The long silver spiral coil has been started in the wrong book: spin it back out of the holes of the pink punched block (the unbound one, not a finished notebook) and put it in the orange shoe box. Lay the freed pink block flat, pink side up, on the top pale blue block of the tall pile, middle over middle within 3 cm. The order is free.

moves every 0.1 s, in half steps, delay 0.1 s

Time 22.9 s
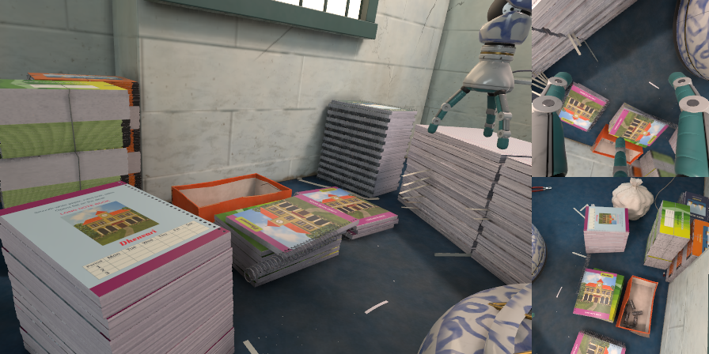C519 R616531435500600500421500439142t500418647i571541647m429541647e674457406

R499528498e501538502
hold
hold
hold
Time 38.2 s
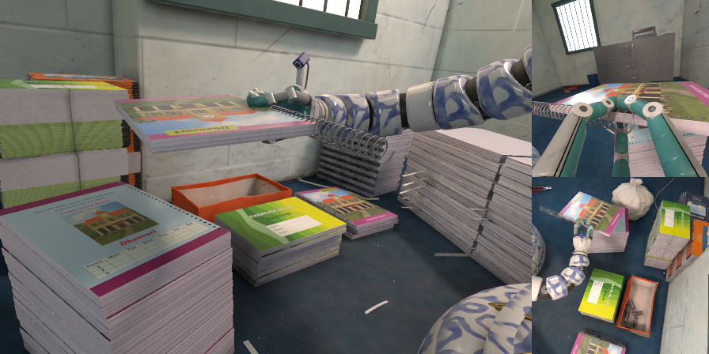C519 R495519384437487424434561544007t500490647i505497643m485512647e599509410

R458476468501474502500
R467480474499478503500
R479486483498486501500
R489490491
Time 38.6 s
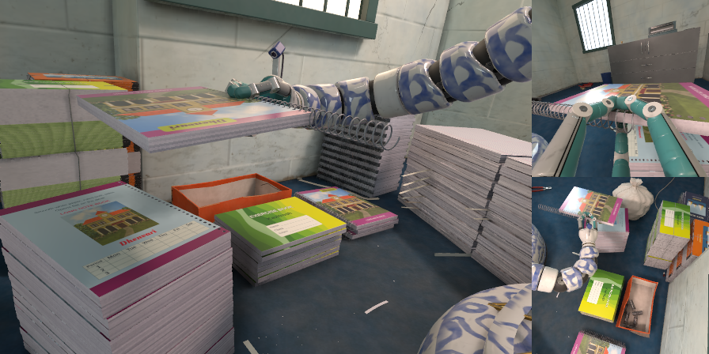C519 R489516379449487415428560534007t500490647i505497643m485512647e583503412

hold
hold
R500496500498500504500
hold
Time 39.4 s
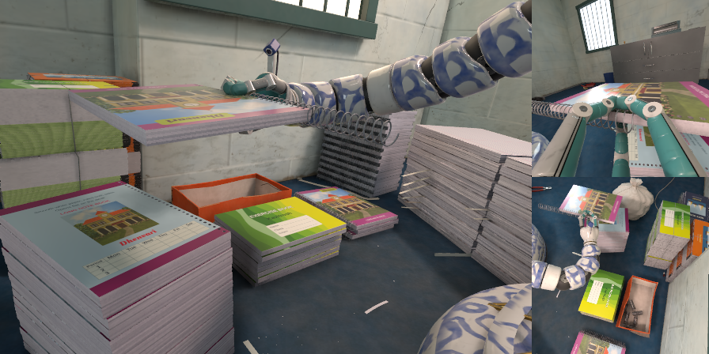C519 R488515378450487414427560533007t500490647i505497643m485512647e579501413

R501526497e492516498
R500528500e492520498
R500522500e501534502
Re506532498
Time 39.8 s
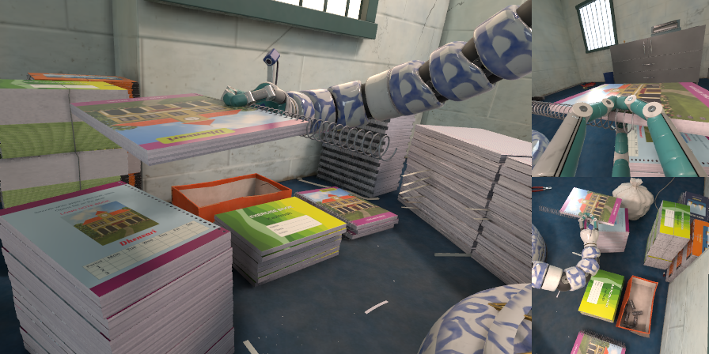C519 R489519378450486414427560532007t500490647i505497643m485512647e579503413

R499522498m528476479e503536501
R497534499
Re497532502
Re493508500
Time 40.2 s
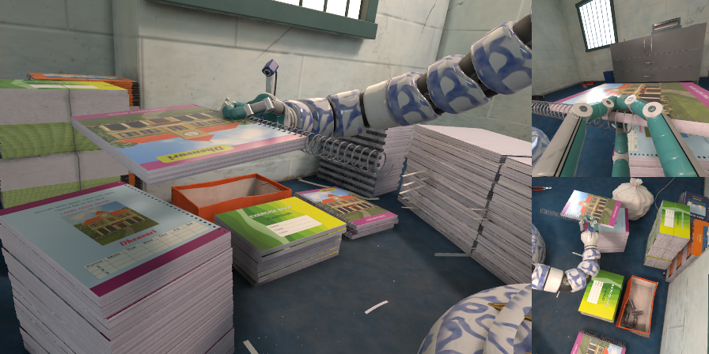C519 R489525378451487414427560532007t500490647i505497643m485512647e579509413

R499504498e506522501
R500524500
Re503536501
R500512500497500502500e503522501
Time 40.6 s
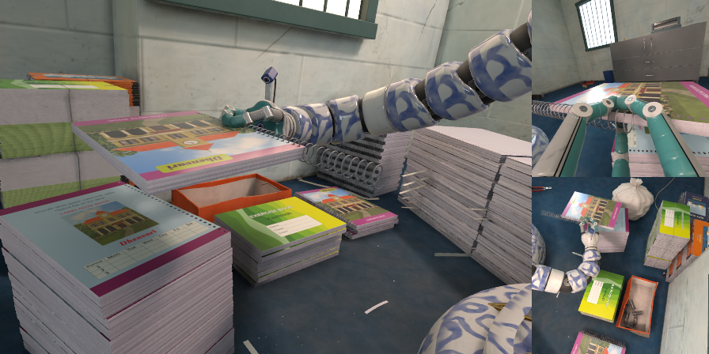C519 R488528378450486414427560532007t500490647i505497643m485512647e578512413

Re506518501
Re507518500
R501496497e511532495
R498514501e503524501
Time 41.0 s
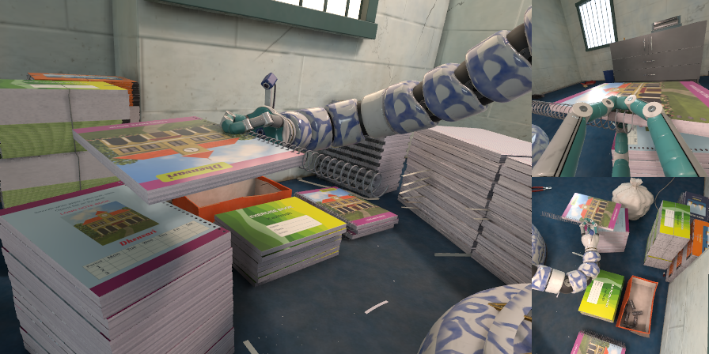C519 R489529378451486414427561532007t500490647i505497643m485512647e578512413

R497530502e493558473
R497542502i474493480e494568480
R489524505e487556492
R484510511e483546500
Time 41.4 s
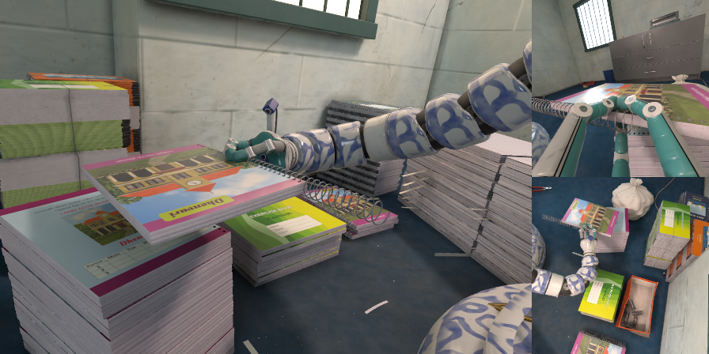C519 R491540376450485415429564531007t500490647i505498643m484512647e581525410

R483510517t500525484e487540509
R484512519e488540508
R490516514e497546509
R495512506
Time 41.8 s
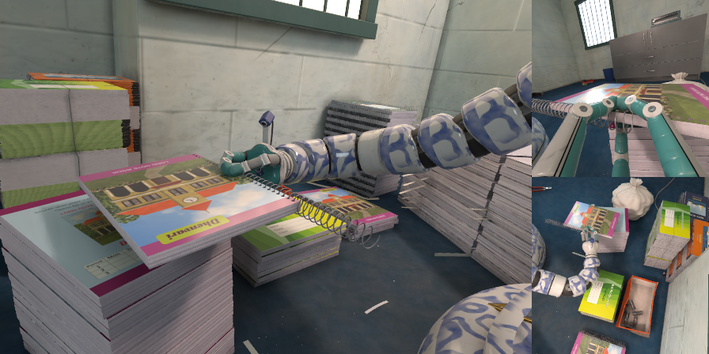C519 R489545377450486414427561532007t500490647i505498643m484512647e579533408

Re506524505
Re506512508
Re511508516
Re510508515
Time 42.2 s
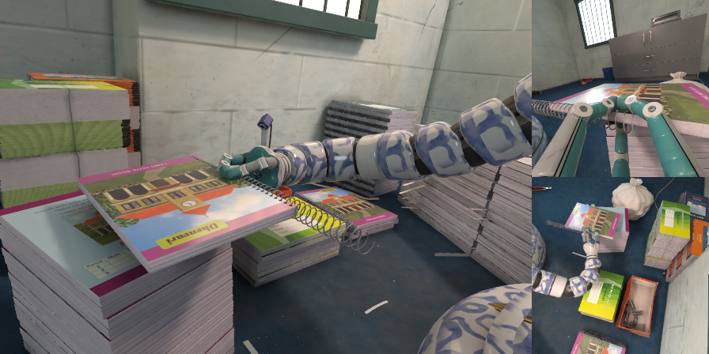C519 R488547378451486414427560532007t500490647i505498643m484512647e578537408

Re507504514
Re506502513
R499498498
hold
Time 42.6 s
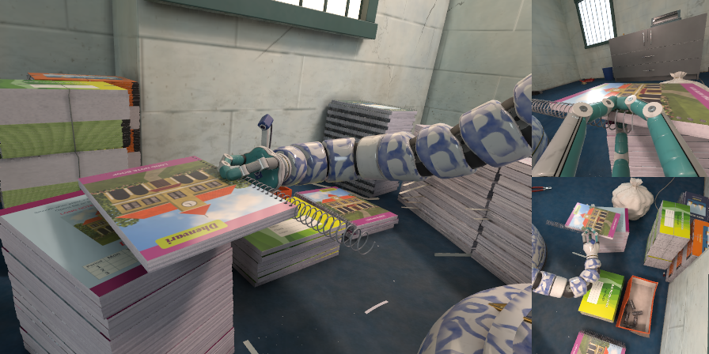C519 R489547378450486414427560532007t500490647i505498643m484512647e579538409

R501500497
R504510495498496504500
R509522489498492504500
R511532485499490503500
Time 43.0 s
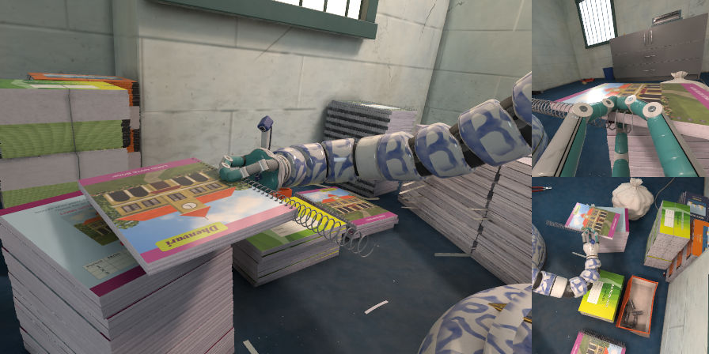C519 R489549377452486413426560531007t500490647i505498643m484512647e578537410

R513536484499490503500
R511532488497492507500
R508530490494494509500m529476478
R505528494492496510500e464474542
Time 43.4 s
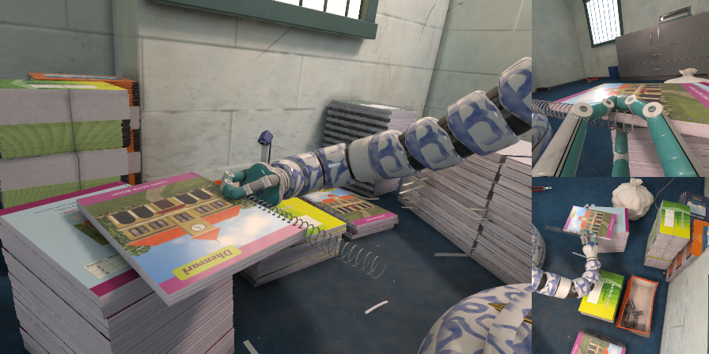C519 R491554375456484411424559527007t500490647i504498643m484512647e576536413

R502520496498496508500e470476531
R501512497508498504500e493494505
R500504500518500502500e516508481
R500498500523500498500
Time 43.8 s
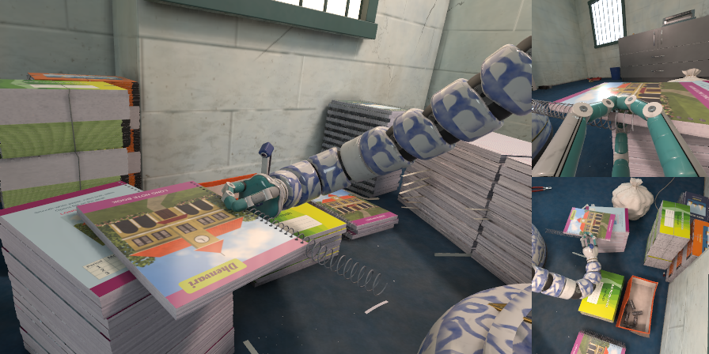C519 R491558375458484411422556526007t500490647i505498643m484511647e572534418

R502498499525500495500i476491481
R501496497527500493500
R499494498528502495500
R501498497528502495500
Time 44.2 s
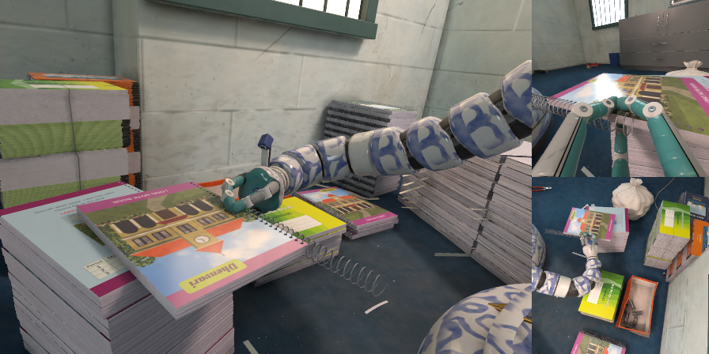C519 R491558374458500409423554535007t500490647i504498643m484511647e575536412

R501496497527500496500
R501498497525500495500m530478477
R501498497521500495500
Rm532481476
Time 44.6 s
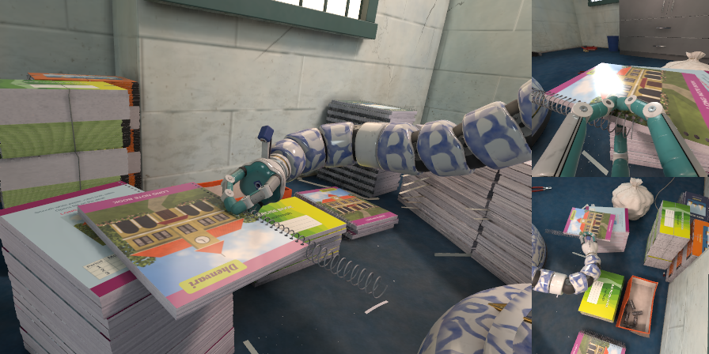C519 R491558374458515410425549544007t500490647i504497643m483510648e578535408

R499500498
Ri476491482
hold
hold
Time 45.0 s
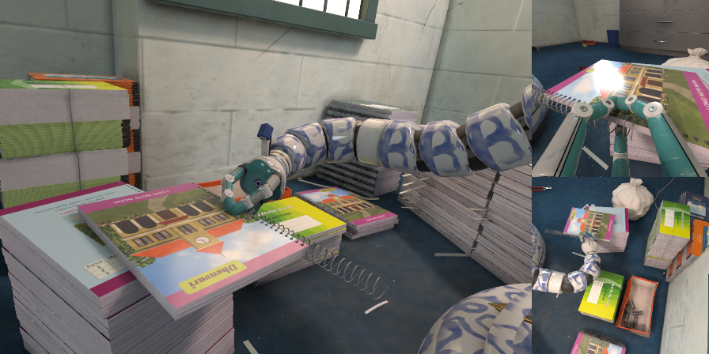C519 R491558374459518411425549545007t500490647i505498643m484510648e578535407

Rt500523486i478492485m530482479
R498500501t500520489i482495489m526484483
R488500511503504501500t500517490i484496491m523486485
R476500522503508501500t500516492i486497493m521487487
R466500531502512499500t500514492i488498494m519488488
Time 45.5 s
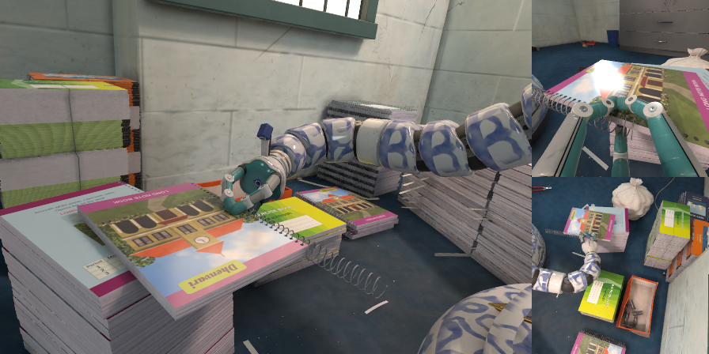C519 R491558374458518411425549545007t500490647i505498643m484511649e578535407

R459500536502512499500t500514493i489499495m518488489
R457500537502512499500t500513493m518489490
R456500535503512501500t500513494i490499496m517489491
R456500535503514501500t500512494
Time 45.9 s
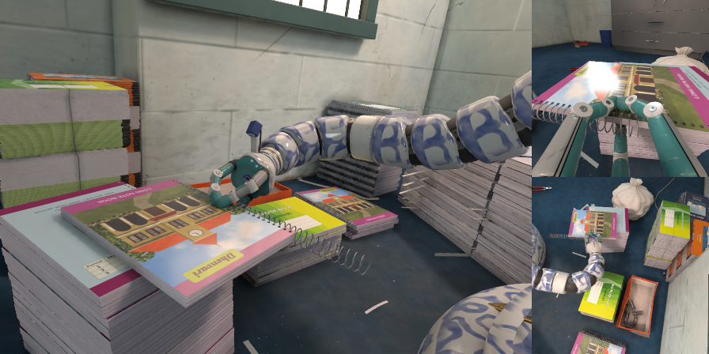C519 R485558380453518414428549549008t500490647i505498643m483510649e575533411

R455500536503514501500i491500496m516490491
R453500535502514499500
R455500534502514499500
R456500531502514499500
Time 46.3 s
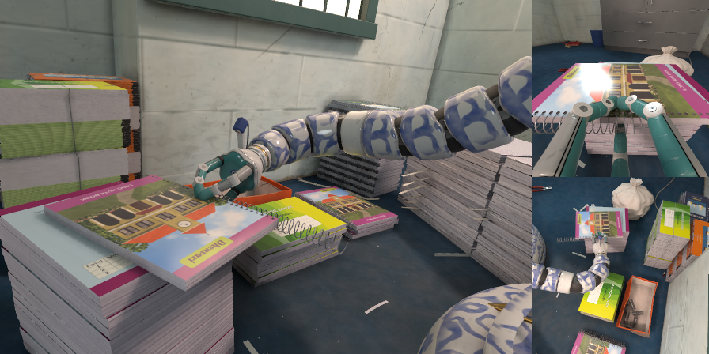C519 R477558386447518417432549554008t500489648i505498644m483510649e570530414

R452500533503514501500
R452500533503514501500t500512494
R454500532502514499500
R454500529502514499500
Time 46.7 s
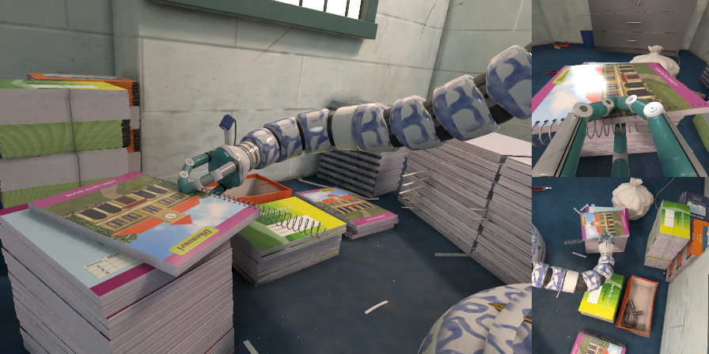C519 R469558392442518421436549559008t500489648i505498644m483510649e566526418

R451498531502514499500
R450498530502514499500
R452498529503512498500
R452500526502512499500
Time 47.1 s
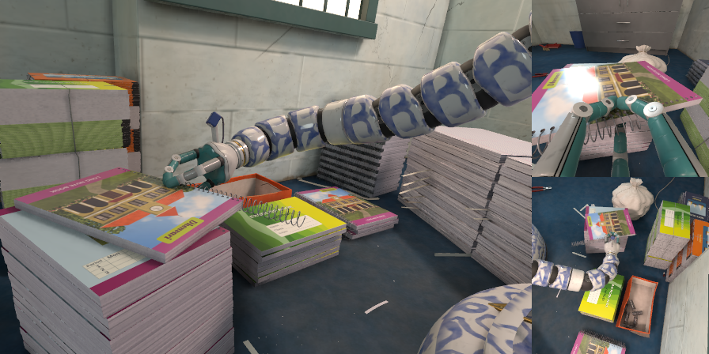C519 R461558397436518425440549563008t500490648i505498644m483510649e561522421

R457500522502512499500e470478506
R471498518e480488499
R485500506e493502490
Re500504493
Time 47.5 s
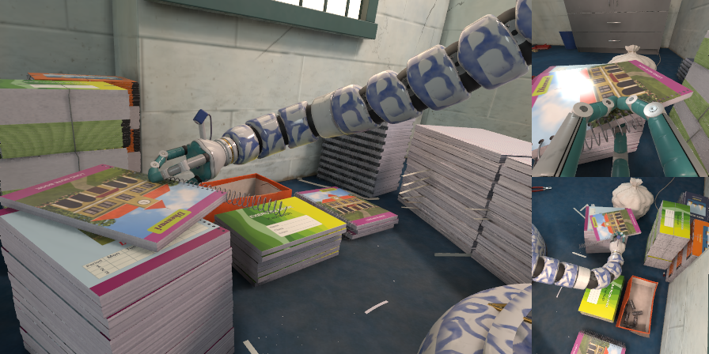C519 R453558401432518429444550566008t500490647i505499644m483510649e555517424

hold
R500500500
hold
R499500498
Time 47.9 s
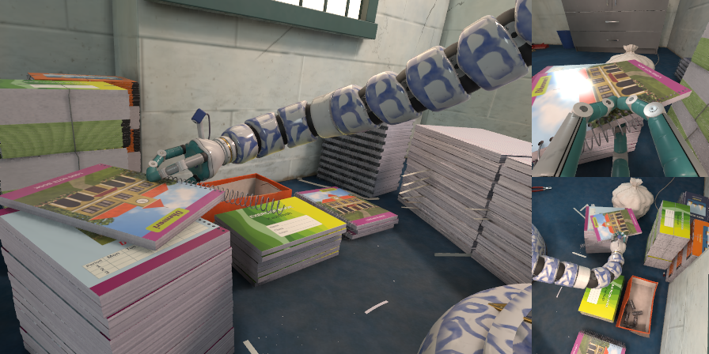C519 R453558401431519430445549567008t500490647i505499644m483510649e555517423

hold
hold
hold
hold
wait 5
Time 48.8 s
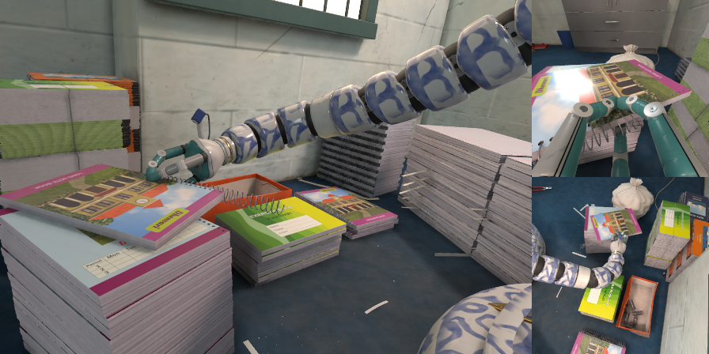C519 R453558401431519430445549567008t500490647i505499644m483510649e555517423

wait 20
R500498500498500501500
hold
hold
hold
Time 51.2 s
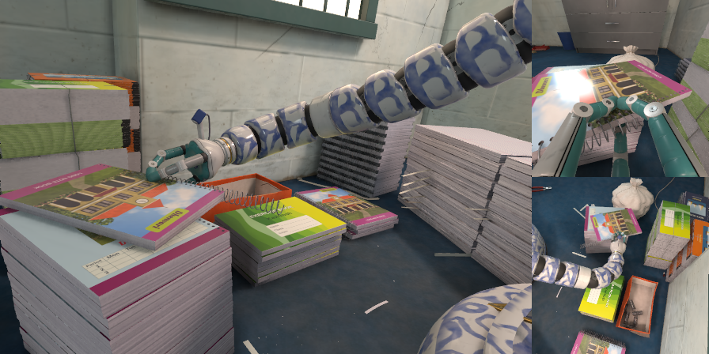C519 R453558401431518429445550567008t500490647i505499644m483510649e555517424

hold
R500500500503500498500t500508496i494500498m513492493
R500502500506500498500t500494498i507508501m502498496
Rt500484499i521516503m490505498
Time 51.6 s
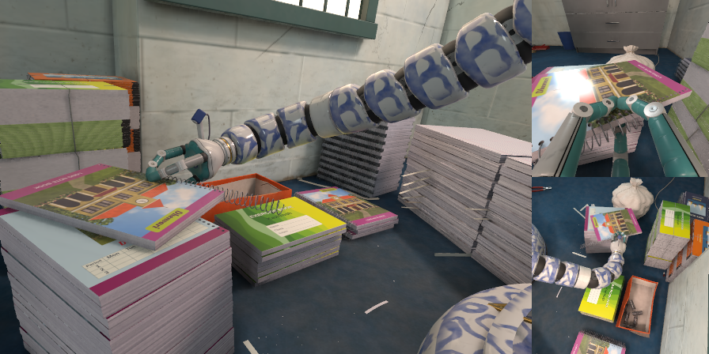C519 R453558401432519430445550567008t500490647i505499644m483511649e555517424

Rt500479500i524518503m486508499
Rt500480500i524517502m485509500
Rt500487500i512508500m492505500
Ri505503500
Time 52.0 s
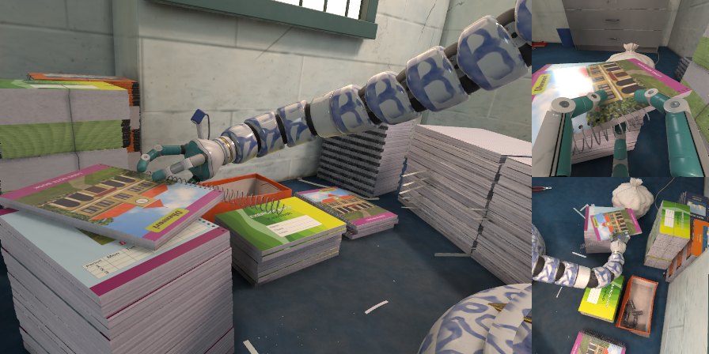C519 R453559401432520430445549568052t500468647i529517647m470518647e555517423

hold
Ri499499500
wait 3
R499500498
hold
hold
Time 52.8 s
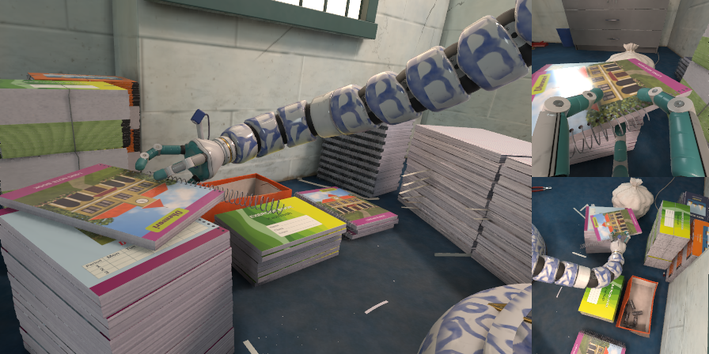C519 R453559401431520430445549568056t500464647i531518647m469518647e555517423

R502500499
hold
hold
R500500500
hold
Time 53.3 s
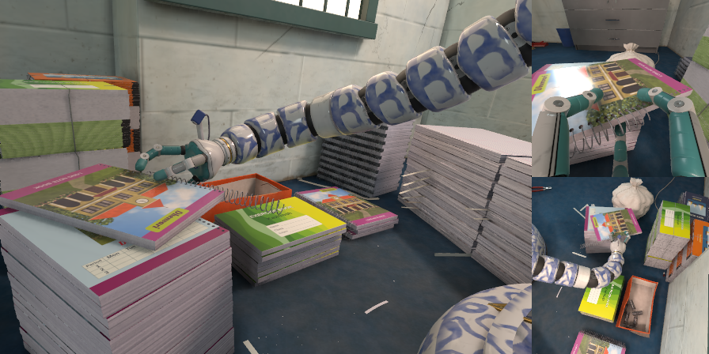C519 R453559401431520430445549568056t500464647i531518647m469518647e555518423

R503500505
R512500514502500499500
R523500523
R533500530500502500500
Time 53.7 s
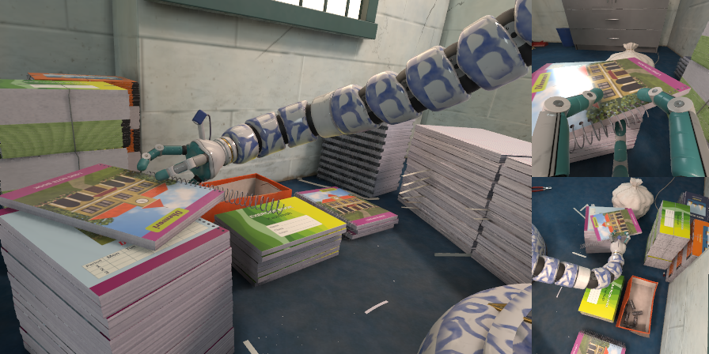C519 R454559403431520430445549568056t500464647i531518647m469518647e555517424

R539498531500504500500
R543498531500508500500
R545496527500508500500
R546500524498510501500
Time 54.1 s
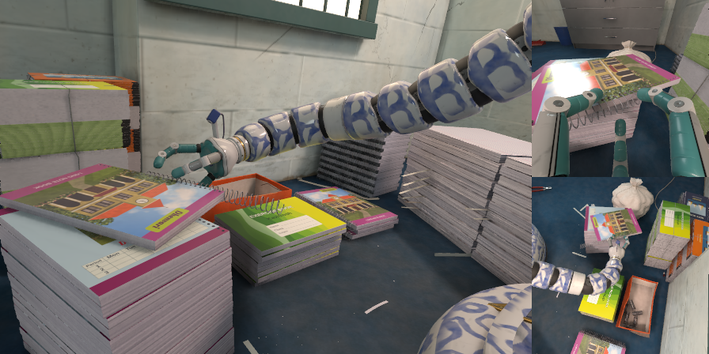C519 R460559408430521432448549570056t500464647i531518647m469518647e562521424

R537498518498508501500
R521498512
hold
hold
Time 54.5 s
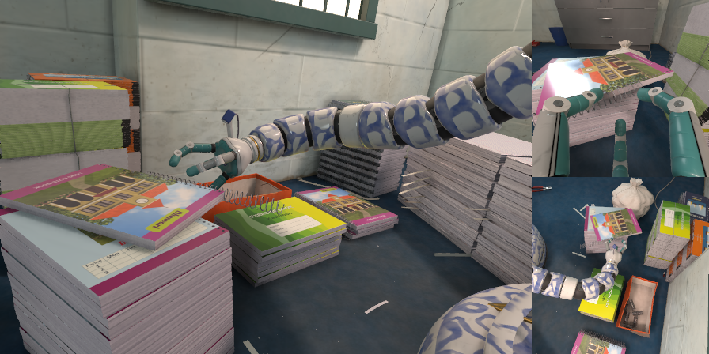C519 R466559411427521435450549572056t500464647i531518647m469518647e571527422

hold
hold
R502492499e499490503
R502478499
R500460500
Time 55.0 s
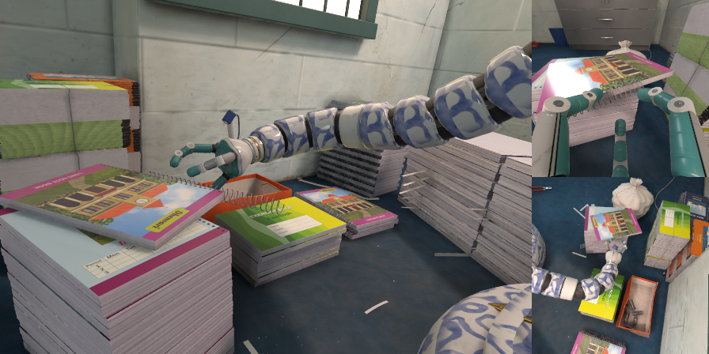C519 R466559411427520435450549572056t500464647i531518647m469518647e571527422

Re501466504
hold
hold
R497466499
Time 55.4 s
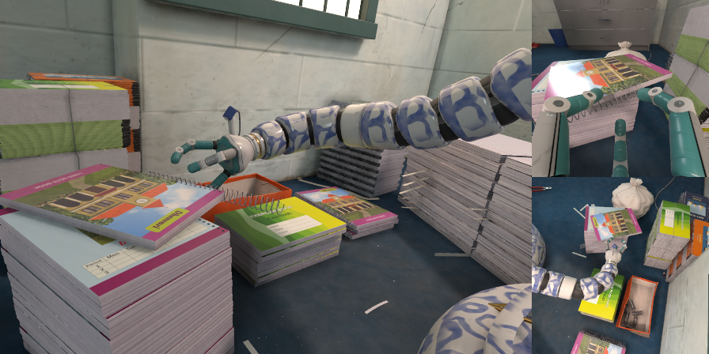C519 R466558411426520436451550571056t500464647i531518647m469518647e571527420

hold
hold
hold
hold
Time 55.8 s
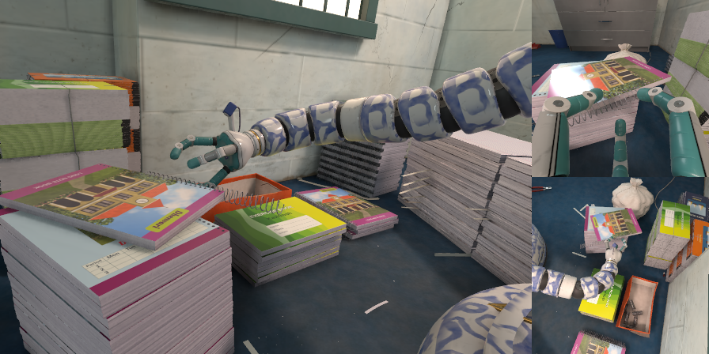C519 R466554411427520435450549572056t500464647i531518647m469518647e571522421

R500498500
hold
hold
R499500498
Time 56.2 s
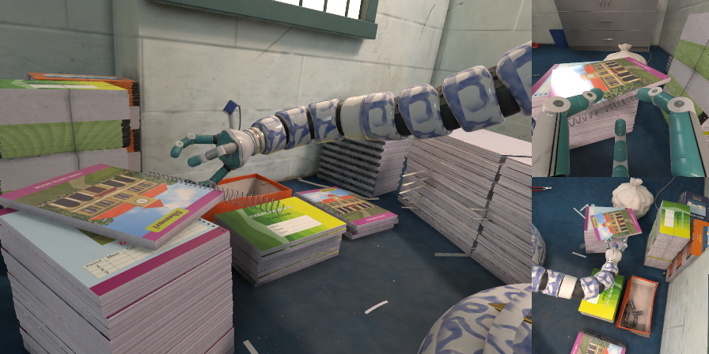C519 R466554411427520435450549572056t500464647i531518647m469518647e571522421

hold
hold
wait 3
Re497512495
hold
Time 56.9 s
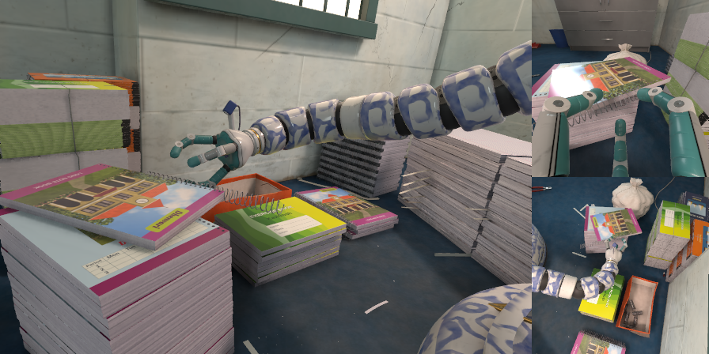C519 R466554411427520435450549571056t500464647i531518647m469518647e571522421

Re498518490
hold
hold
hold
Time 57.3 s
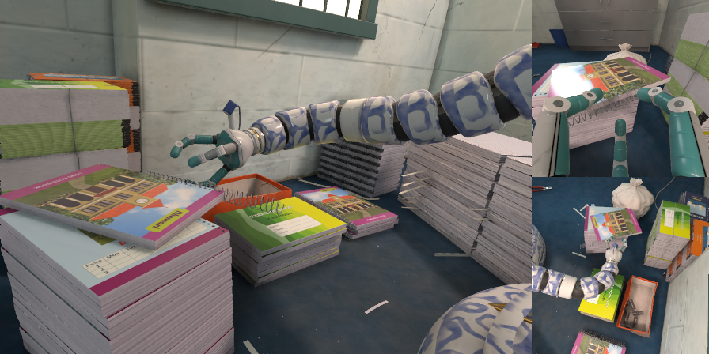C519 R466554411427521435450549572056t500464647i531518647m469518647e571524420

hold
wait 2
Re506522498
hold
hold
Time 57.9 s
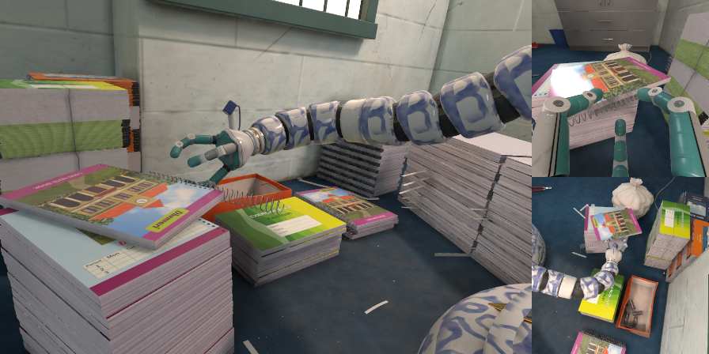C519 R466555411427520435450549571056t500464647i531518647m469518647e571526420

R498492497
Re502508503
R499498498
hold
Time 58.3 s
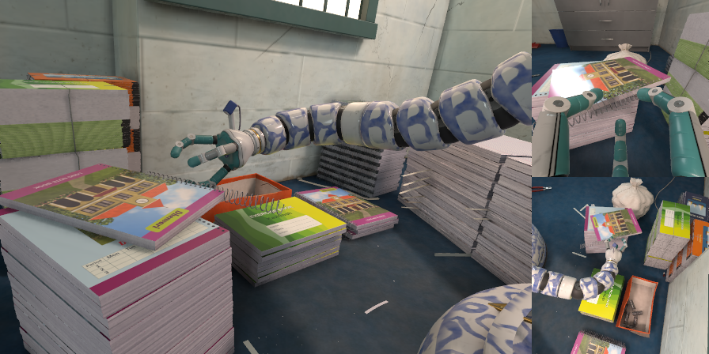C519 R466555411427521435450549572056t500464647i531518647m469518647e571527420

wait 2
R500498500e505504507
Re506502508
R500498500e506502508
Re507500510
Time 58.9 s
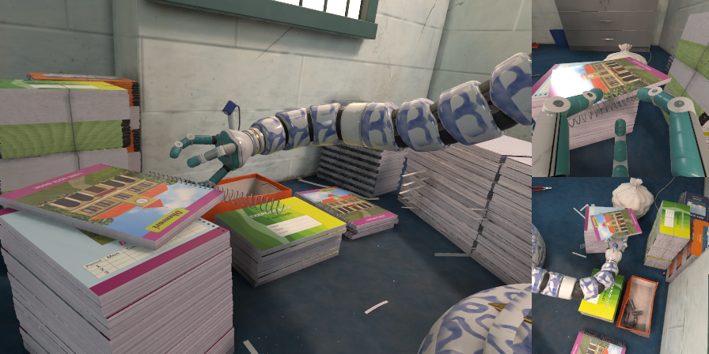C519 R466555411427520435450549572056t500464647i531518647m469518647e572527421

R504498499
R527500501492506498500
R556504503483512497500e571542487
R584510502475516495500e607556479
R602512500471520493500e627560473
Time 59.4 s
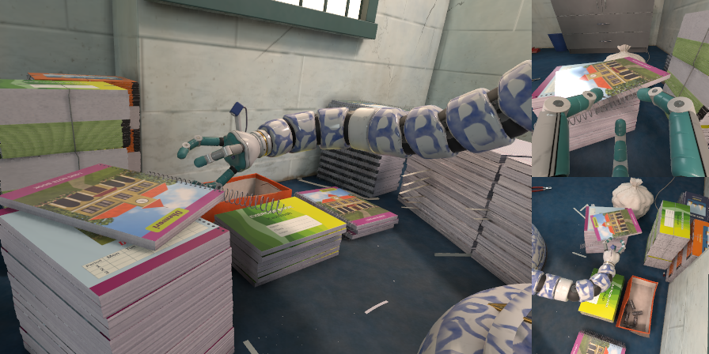C519 R470555412425518437453553571056t500464647i531518647m469518647e576530419

R615510501468522493500e640562459
R614512496467522494500e630560446
R608512484465522495500e620558431
R605518469463520496500
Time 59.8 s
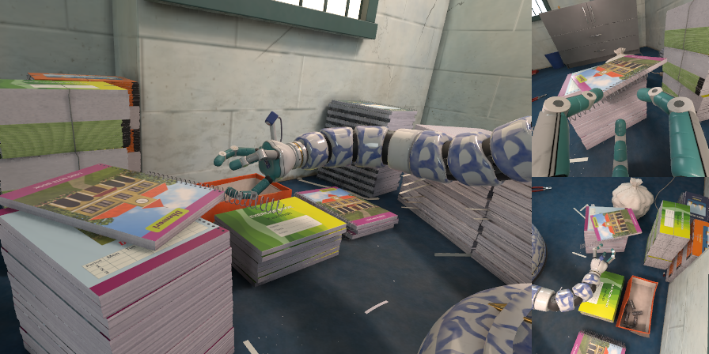C519 R491557412417511446467569565056t500464647i531518647m469518647e602543410

R599514453464520498500
R593518445466520497500
R580514433466520497500e603538397
R561514423469520497500e596526407
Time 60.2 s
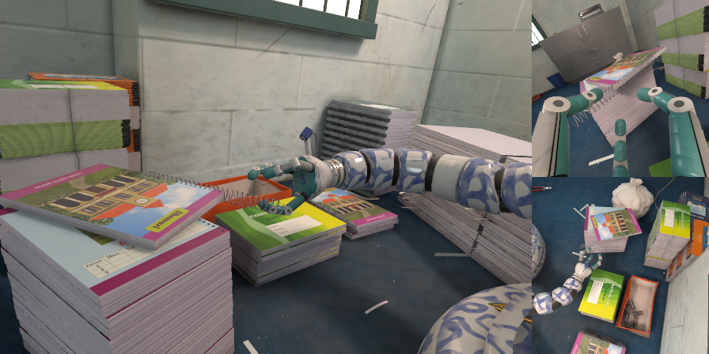C519 R506560404411504455477581554056t500464647i531518647m469518647e621550394

R525510420477516499500e567518424
R489508428486512500500e528512442
R468504444e497508461
R468500457498504501500e491504477
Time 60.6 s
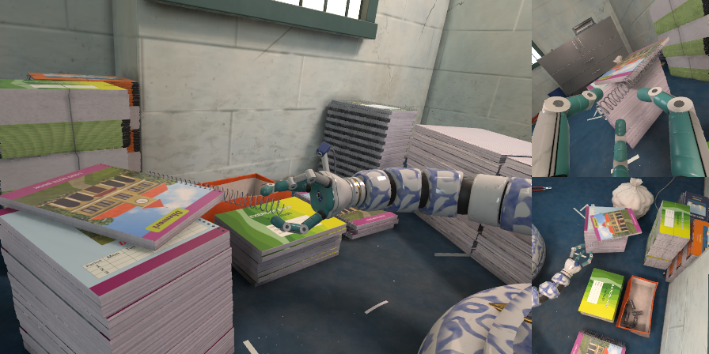C519 R508561393408501462481586547056t500464647i531518647m469518647e629552385

R480500475e496500491
R491500487500502500500
hold
hold
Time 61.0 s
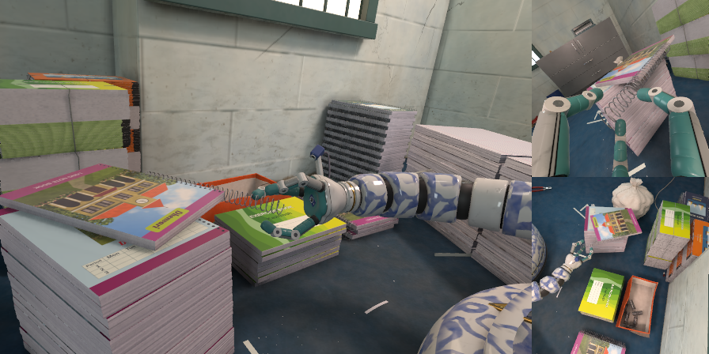C519 R505561389407500463482587547056t500464647i531518647m469518647e628553382

Rt500506500i495497500m505497500
Rt500501500i498499500m502499500
Rt500505499i494496498m506496498
Rt500505500i496498500m504497500
